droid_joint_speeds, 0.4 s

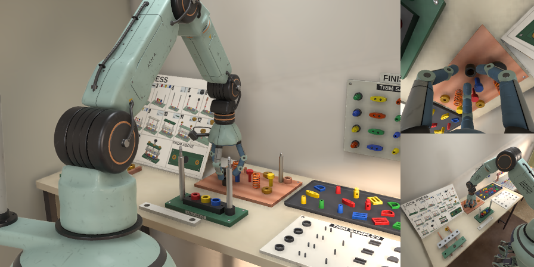R joints 9 38 96 2 39 -4, 511 -82 54, 0 0 -100, 99 -11 0, 40, tips 0 -28 147, 25 14 147, -24 14 147. Torso joints 288. Base. Camera -826 -505 610, 89 33 -30, 34 -94 -3

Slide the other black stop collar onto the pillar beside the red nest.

[0.00, 0.08, -0.01, 0.00, -0.07, 0.00, 0.72, 0.000, 0.000, 0.000, 0.000, 0.000, 0.000, 0.000, 0.000, 0.000, 0.000, 0.000, 0.000, 0.000]
